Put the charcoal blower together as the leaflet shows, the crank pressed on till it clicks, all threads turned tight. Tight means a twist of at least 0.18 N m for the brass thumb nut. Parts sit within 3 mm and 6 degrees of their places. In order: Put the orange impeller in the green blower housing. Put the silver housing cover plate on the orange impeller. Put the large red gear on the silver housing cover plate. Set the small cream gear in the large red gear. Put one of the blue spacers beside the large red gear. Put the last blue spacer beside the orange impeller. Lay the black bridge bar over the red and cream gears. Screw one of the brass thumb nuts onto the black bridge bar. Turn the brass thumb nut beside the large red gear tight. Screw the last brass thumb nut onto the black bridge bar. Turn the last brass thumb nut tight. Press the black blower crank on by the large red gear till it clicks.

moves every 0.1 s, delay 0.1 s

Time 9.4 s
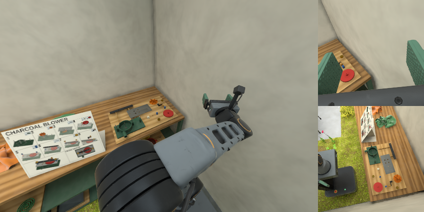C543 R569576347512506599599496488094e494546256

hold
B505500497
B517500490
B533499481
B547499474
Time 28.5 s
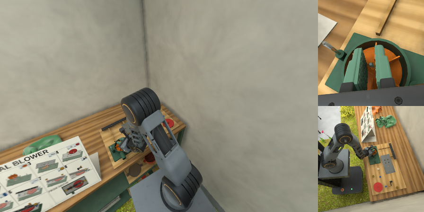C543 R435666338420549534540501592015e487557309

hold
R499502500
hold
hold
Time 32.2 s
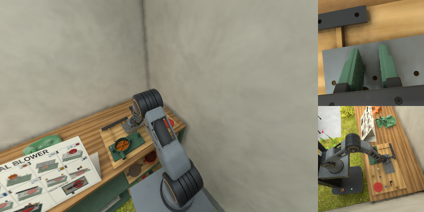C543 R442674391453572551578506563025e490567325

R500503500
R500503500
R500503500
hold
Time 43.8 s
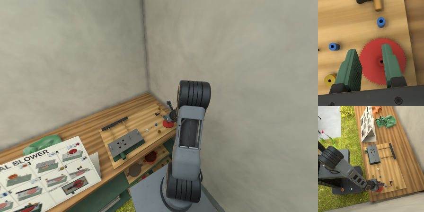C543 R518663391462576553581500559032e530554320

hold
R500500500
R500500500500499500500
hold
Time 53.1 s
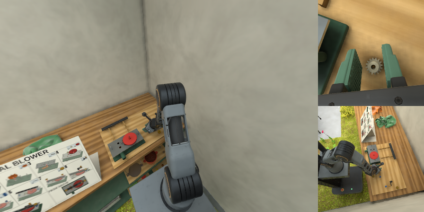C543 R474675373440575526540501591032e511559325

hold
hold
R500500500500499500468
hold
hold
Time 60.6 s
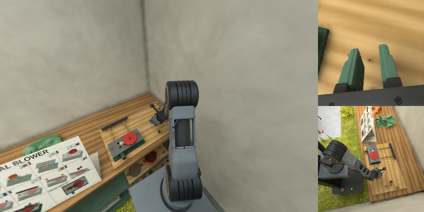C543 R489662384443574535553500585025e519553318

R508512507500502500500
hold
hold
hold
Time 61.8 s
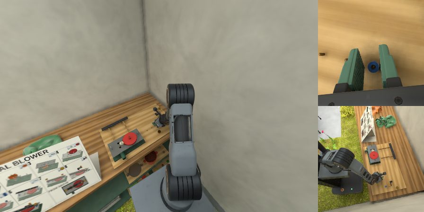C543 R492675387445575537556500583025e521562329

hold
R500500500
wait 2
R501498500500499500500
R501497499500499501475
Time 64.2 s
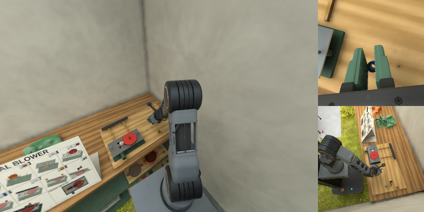C543 R481652376441574532548501588014e518548311

R464489467500495500500
R464494468500495500500
R466498470499496501500
R475503477499497501500
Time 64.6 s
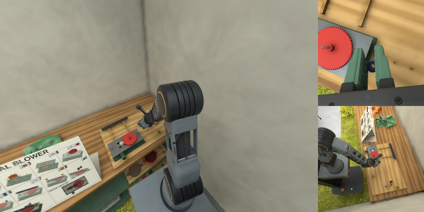C543 R466648363439575527542501591014e514544301

R484506485
R493505493500499500500
R498502498
hold
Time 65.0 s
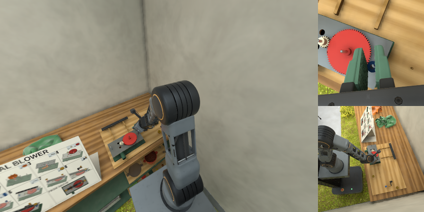C543 R460650357438574526540502592014e511544299

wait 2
R500502501
R501504501501499501500
R501506501
R501506500
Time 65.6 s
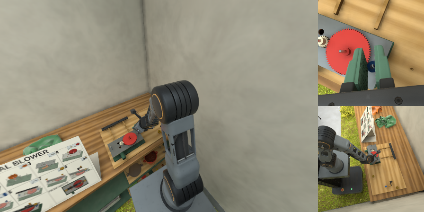C543 R460651357437574526539501592014e511544300

R500506500
R500505500
R500505500
R500505500
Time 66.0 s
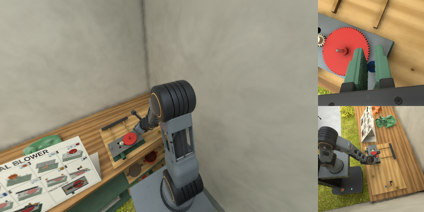C543 R460654357437574526539501592014e510545302

R500504500
hold
hold
R500509500
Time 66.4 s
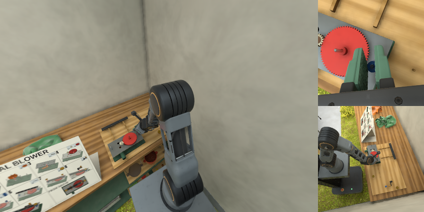C543 R460655357437574526539501592014e509546304

R499517500
R499517500
R500511500500500500511
R500506500
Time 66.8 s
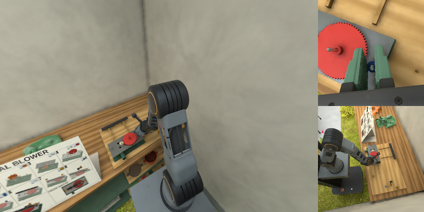C543 R460660357437574526539501592014e507548308

hold
hold
hold
hold
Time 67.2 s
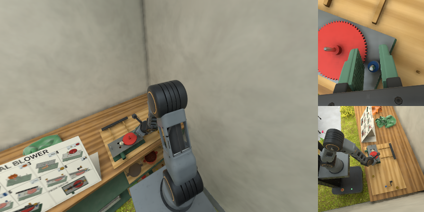C543 R460662357438574526539501592025e507549309

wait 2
R500486500
R502474502500501500500
R514474514500503500500
R527484529500505500507
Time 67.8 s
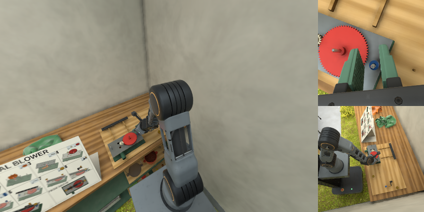C543 R461655358438574527540501592025e509546305

R535493539500507500500
R537500540501508500500
R538504540501508500500
R538507541501508500500
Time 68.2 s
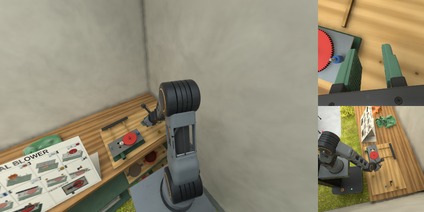C543 R476652374440573533549501587032e515546307

R538510541500508500500
R537511540500508500500
R537513540501508500500
R537514539501508500500
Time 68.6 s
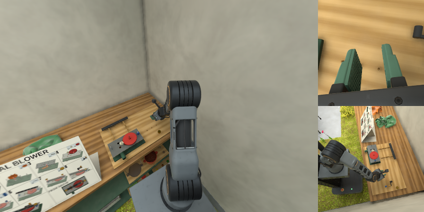C543 R492656391444573540559501581032e520552317

R536517538501508500500
R533520536501508500500
R525521527501506500500
R516518517500504500500
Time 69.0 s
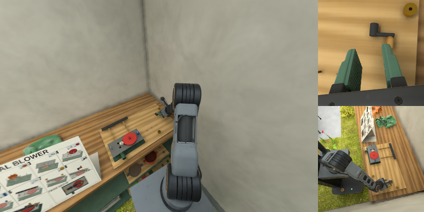C543 R506664406449572546567501574032e527561328

R507511508
R502504503501501499500
hold
hold
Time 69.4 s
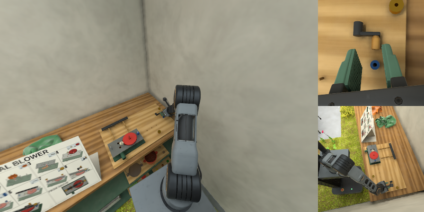C543 R509668409450572548569500573032e529566332

R500508500
R500516501
R500519501
R500518501499501500500
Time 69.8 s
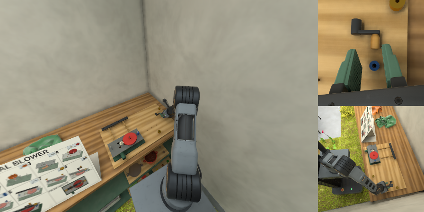C543 R509672409450572548569500572032e529567334

R500514500
R500510500500500500500
R500505500
hold
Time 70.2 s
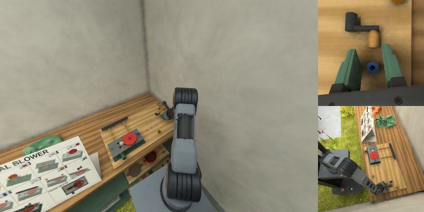C543 R509677410450573548569500572032e529571337

hold
R500498500500500501500
R500496500500500501468
hold
R500499500
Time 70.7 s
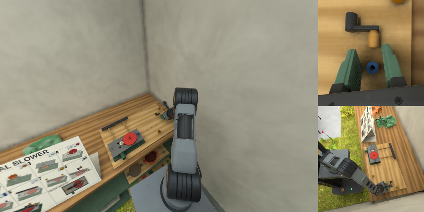C543 R509677410450572548569501572032e529571337

hold
hold
hold
hold
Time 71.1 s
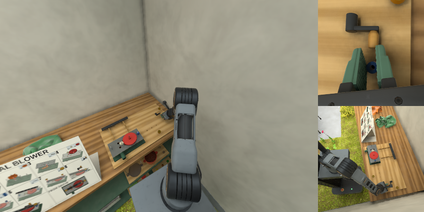C543 R509676410450572548569501572015e529571337

hold
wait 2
R500491500
R499481499500499500500
R492470492500495500500
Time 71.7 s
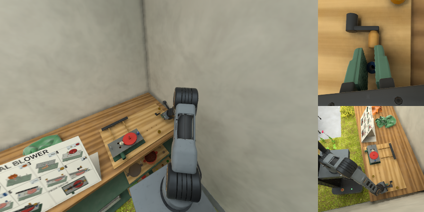C543 R509675410450572548569501572014e529570336

R483466484500490500500
R473468475500488500500
R466474469500486500500
R462479465500485500500
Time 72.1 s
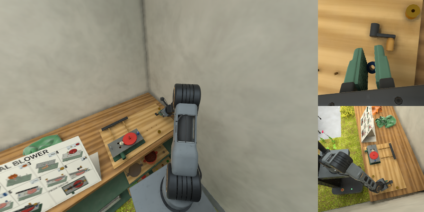C543 R503662404445572542561500580014e526561328

R461483464500485501500
R460486463500485501500
R460488463500485500500
R460489463499486500500
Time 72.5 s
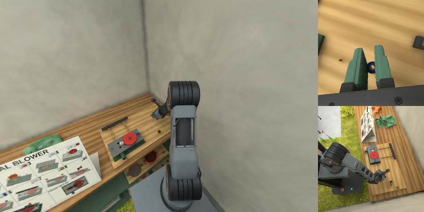C543 R487655389437572530543500590014e520553319

R460490462499486501500
R460491462500485501500
R461492462500485501500
R461493462500485500500
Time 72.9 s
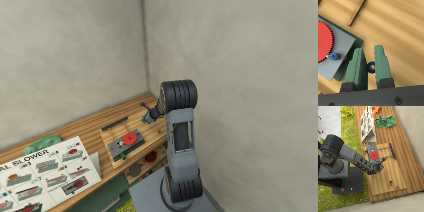C543 R470650373432572516523500597014e514549312

R461494462500486500500
R460495463500486500500
R461496462499486501500
R461497462499485501500
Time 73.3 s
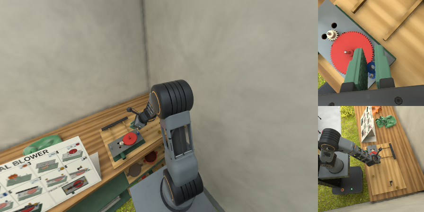C543 R453648357431572502503500600014e509547305

R461498463500485501500
R461499464500486500500
R464501466500487500500
R472502473500490501500
